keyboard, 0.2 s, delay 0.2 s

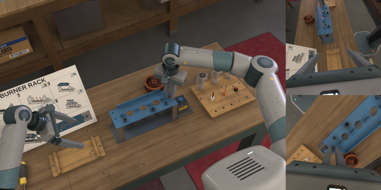R 60 1026 802, 0 100 1, -88 0 47, 15. L -327 965 582, 51 83 23, 41 0 -91, 120. Base. Camera 1162, -5 78 62, 100 6 0

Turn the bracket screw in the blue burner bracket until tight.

-
